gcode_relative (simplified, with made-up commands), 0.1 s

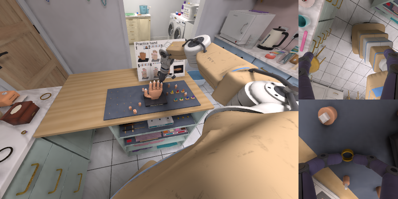R 487 -508 14, 12 7 -99, -51 86 0, 16, tips 0 -18 130, 0 15 130. L 305 298 336, 0 0 -100, 0 -100 0, 126, tips 0 75 146, 0 -74 147. Base. Head -40 48. Camera 80 -52 536, 51 -43 -74, -65 -76 0

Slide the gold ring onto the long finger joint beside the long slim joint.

T1 G91 G1 X0.1 Y-0.1 Z3.7 A0.0 B0.0 C0.0 S0.9
